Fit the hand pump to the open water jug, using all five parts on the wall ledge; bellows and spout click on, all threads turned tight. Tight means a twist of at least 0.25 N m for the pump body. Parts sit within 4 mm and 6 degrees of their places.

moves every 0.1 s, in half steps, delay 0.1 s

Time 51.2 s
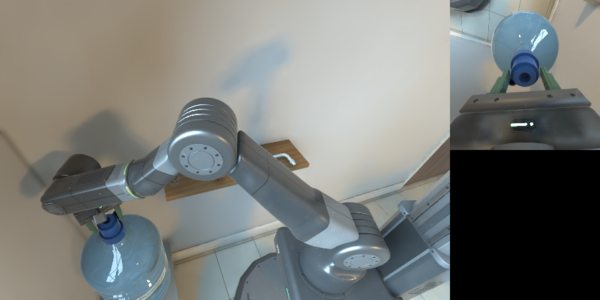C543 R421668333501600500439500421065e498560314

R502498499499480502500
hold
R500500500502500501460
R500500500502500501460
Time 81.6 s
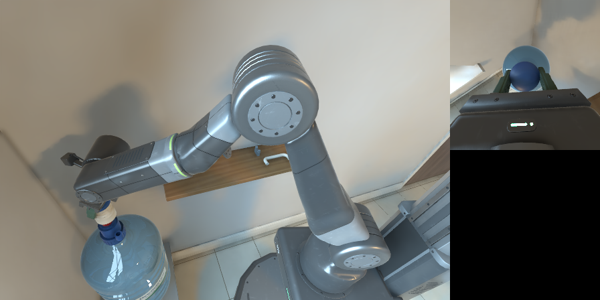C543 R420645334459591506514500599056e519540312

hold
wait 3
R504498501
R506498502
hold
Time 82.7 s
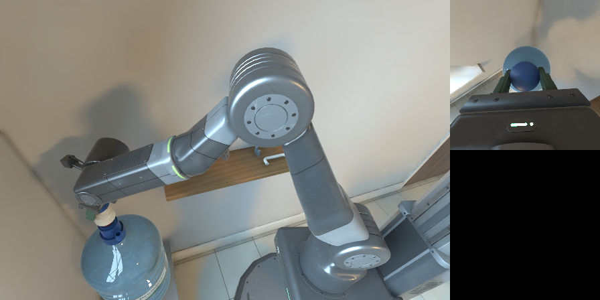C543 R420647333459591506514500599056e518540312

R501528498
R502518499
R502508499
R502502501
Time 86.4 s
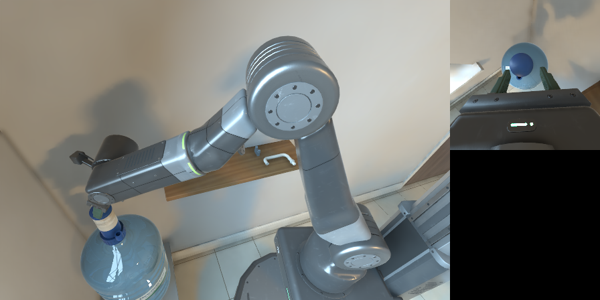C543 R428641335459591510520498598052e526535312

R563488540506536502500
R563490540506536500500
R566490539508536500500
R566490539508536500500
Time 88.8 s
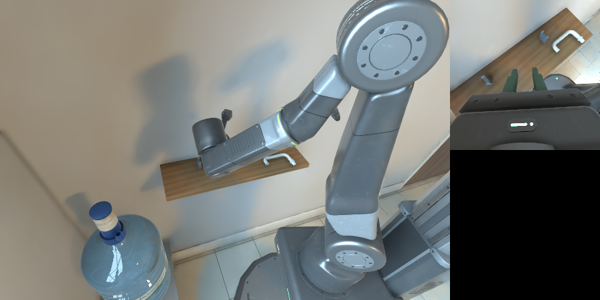C543 R515635385528577557594488469030e552523321

R568506531508536500500
R566508530506536500500
R566508530506536500500
R566508530508536500500
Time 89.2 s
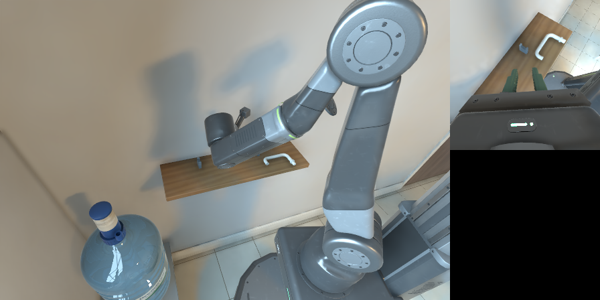C543 R530636393543575550582491444030e552524327

R566508530508536500500
R564510530506534500500
R564512530506534500500
R565512528508536500500
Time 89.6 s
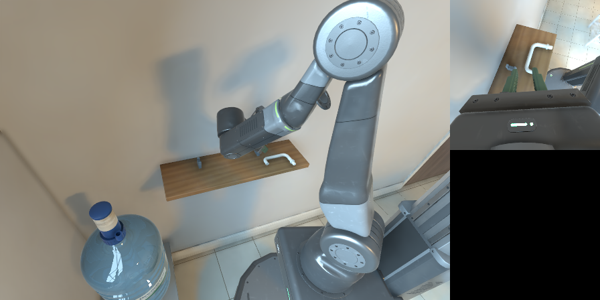C543 R546639401557572539561495421030e551526336

R565512528508536500500
R561514527506532500500
R547522518504522499500
R528526511502512501500
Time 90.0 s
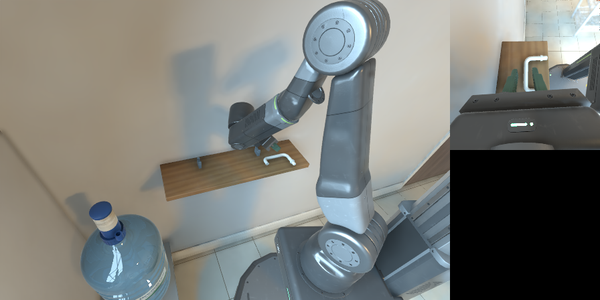C543 R560643407565571527538499408030e551529346

R513518504
R504508501
hold
hold
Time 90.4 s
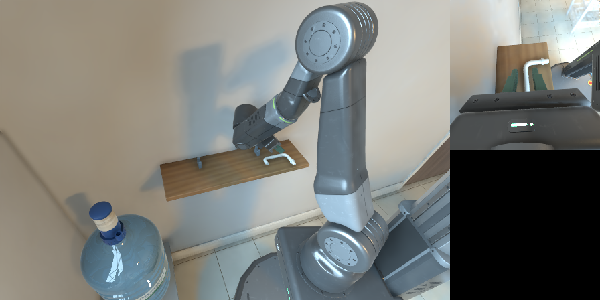C543 R562646408566571525535500406030e550530348

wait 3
R501500496
hold
hold
R499498498
hold
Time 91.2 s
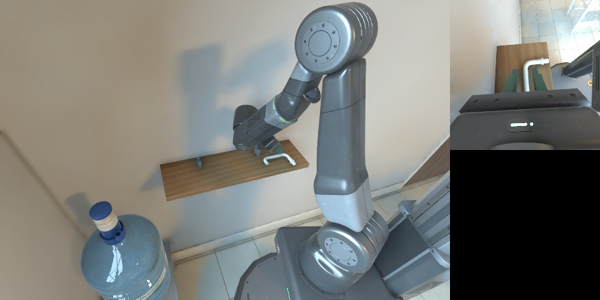C543 R562646408566571525536500407030e550530348

R502500499
R506512500
R512524502
R514532502
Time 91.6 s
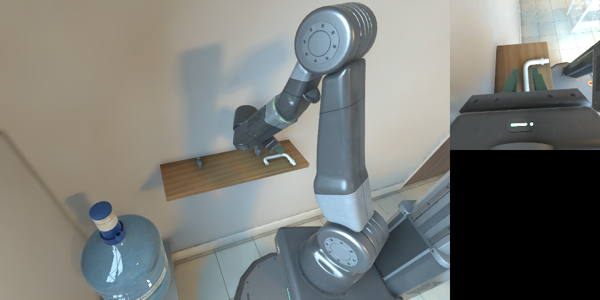C543 R563647408566571525536500407030e549531349

R513532504
R511528503
R510520501
R504510499
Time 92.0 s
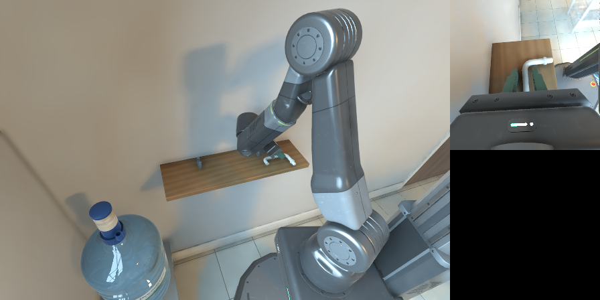C543 R566655409566571525535500407030e547534355

R501502498
hold
R501498498500500500470
hold
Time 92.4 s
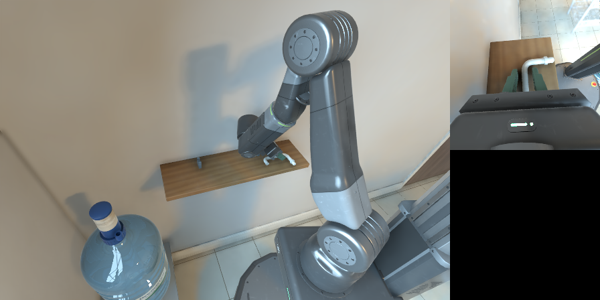C543 R566656409566571525536500407030e547535355

hold
hold
hold
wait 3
R497480495499500502500
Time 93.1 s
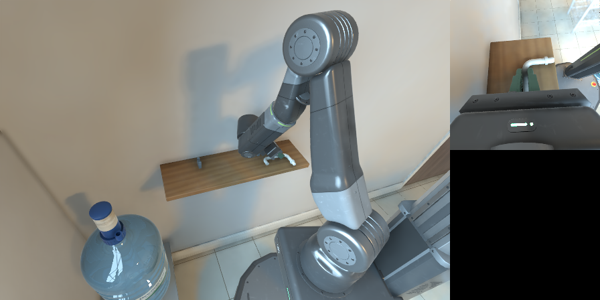C543 R566656409566571525536500407011e547535355

R488462490496496505500
R470464476490490512500
R453476463484484518500
R444484458482480524500
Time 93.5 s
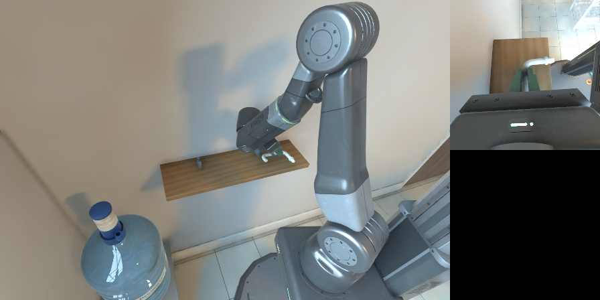C543 R559649405558578524543497410011e552529345

R444486458482480526500
R443486460482482526500
R443488460484482525500
R441490459484480526500
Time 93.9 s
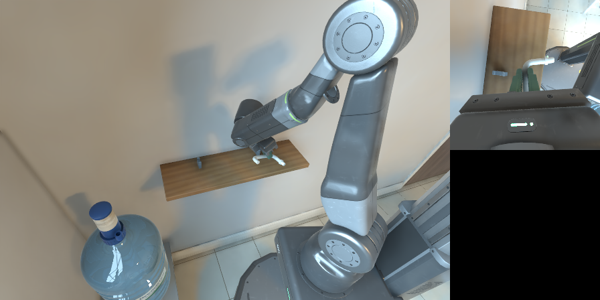C543 R547646396538590521557495418011e558524334

R441490459486482527500
R443490462488482528500
R443492462487482529500
R442494464487482529500
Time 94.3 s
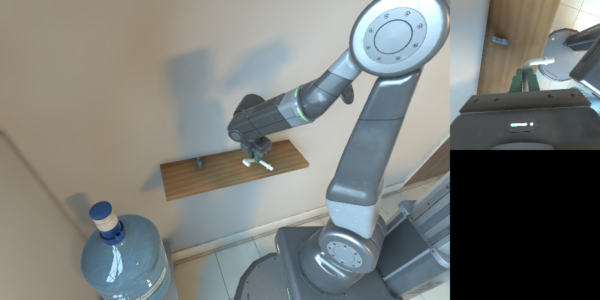C543 R535644388518597516567499426011e562522329

R442494464489482530500
R442494464491482531500
R442494464491482531500
R442496464493482531500
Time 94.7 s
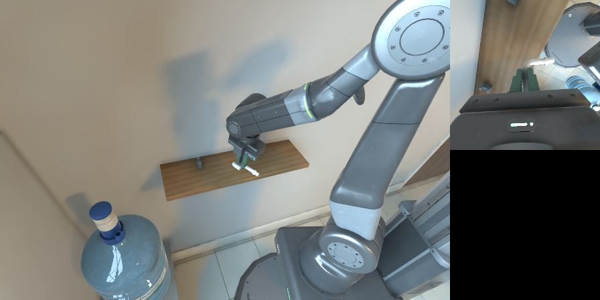C543 R520643379491599507577512437011e567520324

R442496464495482532500
R444496464495484532500
R444496464495484532500
R441496466497484532500
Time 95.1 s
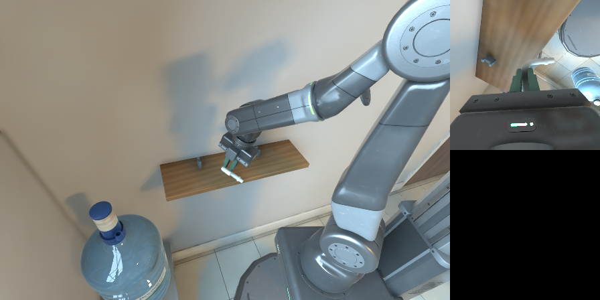C543 R507643371467594501580528447011e568519322

R441498466497484532500
R442500464498484533500
R442500464498486533500
R443500462500486534500
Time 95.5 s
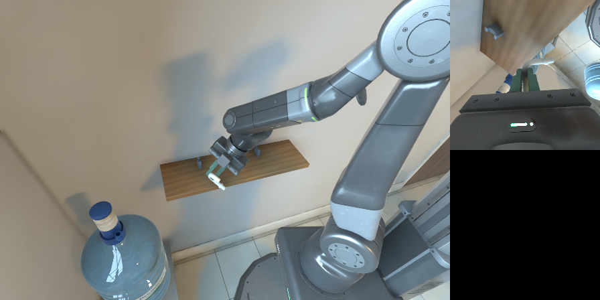C543 R494643364445583495576547455011e566520324

R441500461500486534500
R441500461500486534500
R440500463502486534500
R441502461504488535500
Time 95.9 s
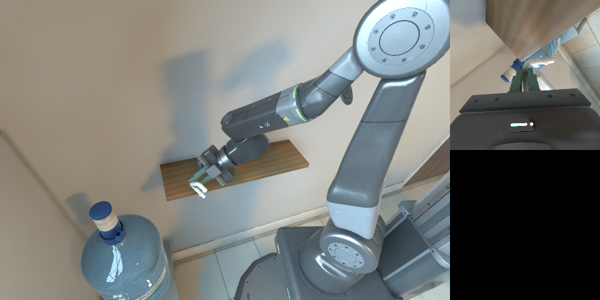C543 R481643355427567489566566464011e560522329

R439502461504490535500
R439502461506490535500
R439504459508488536500
R438504456508490536500
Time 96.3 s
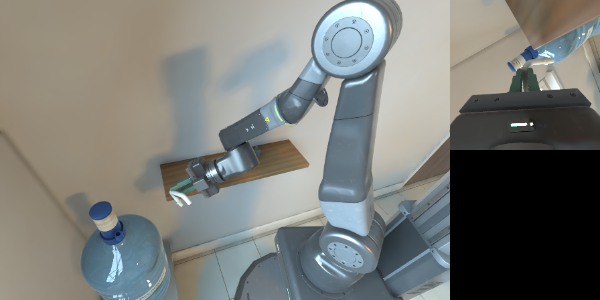C543 R469643348414549487551581471011e552526336

R438504456508492536500
R439506454510492536500
R437506454512492535500
R437508452512494535500
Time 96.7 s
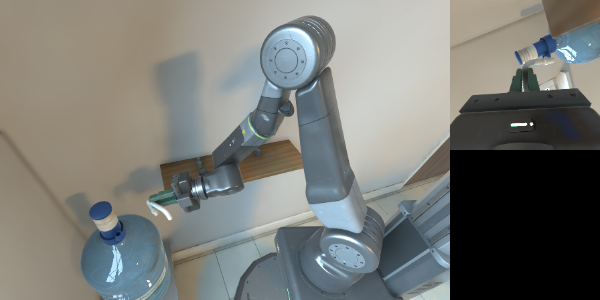C543 R454644339405526484529594480011e535536344

R438508450515496534500
R440508451515496532500
R445510452514496529500
R461516463510498522500
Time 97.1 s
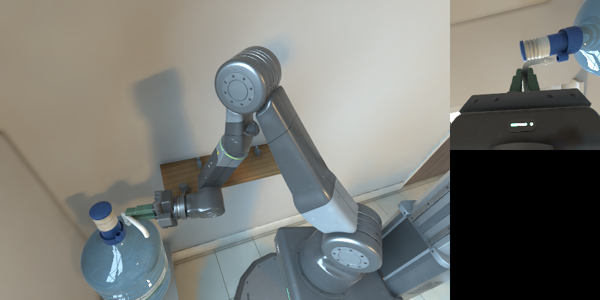C543 R439647327401502483503600493011e512553344

R478520477506498514500
R491514489
R499506496501500502500
hold
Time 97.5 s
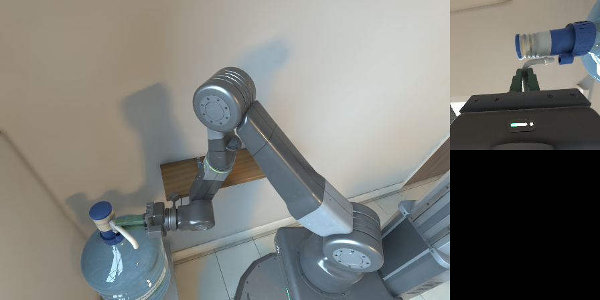C543 R435650324402496483497600496011e505560344

hold
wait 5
R502508499
R502516499
R502518499
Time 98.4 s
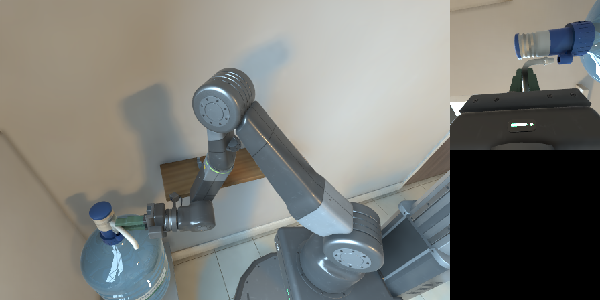C543 R435652324402496483497600496011e504562344

R502516499
R501510498
hold
R502498499
